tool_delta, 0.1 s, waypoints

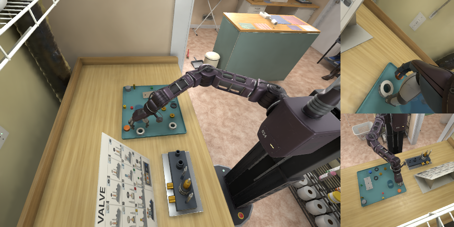R -93 666 473, 0 100 0, -99 0 -11, 53, tips 12 7 105, 20 72 105, 5 72 105, -9 34 55, -18 33 50. Base. Camera 723, 7 76 65, 100 -9 0

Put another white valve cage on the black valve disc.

R500500530500500500497t501503500i500498500m500498500r500500500l501500499 B500501500
